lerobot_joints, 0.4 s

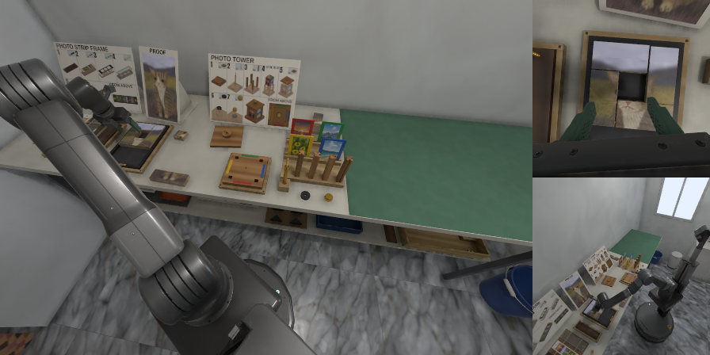R joints 6 60 50 -16 57 51, 775 -190 84, 21 -25 -95, -76 -65 0, 71. Torso joints 464. Camera -120 -57 647, 38 -45 -80, -77 -64 0
{"j1.pos": 6.1, "j2.pos": 60.4, "j3.pos": 49.7, "j4.pos": -15.7, "j5.pos": 56.9, "j6.pos": 50.7, "grip.pos": 65, "t1.pos": 464.1}

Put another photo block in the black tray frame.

{"j1.pos": 9.4, "j2.pos": 46.7, "j3.pos": 72.4, "j4.pos": -8.0, "j5.pos": 44.3, "j6.pos": 22.6, "grip.pos": 65, "t1.pos": 464.0}
